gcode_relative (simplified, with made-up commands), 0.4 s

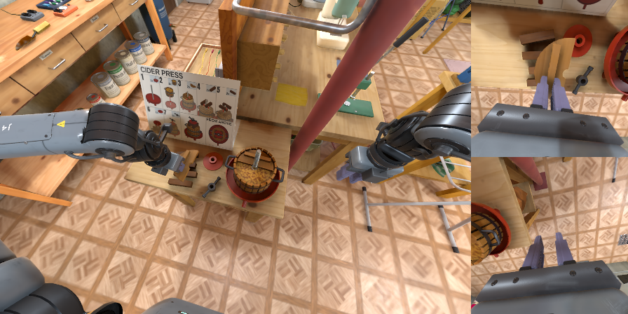R 458 -268 204, 0 0 -100, -1 -100 0, 26. L 395 268 129, 20 -2 -98, -11 -99 -1, 12. Base. Camera 222 15 645, 45 11 -89, 24 -97 0

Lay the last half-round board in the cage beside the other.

T2 G91 G1 X1.3 Y-85.9 Z25.8 A0.1 B0.1 C29.7 S0.1
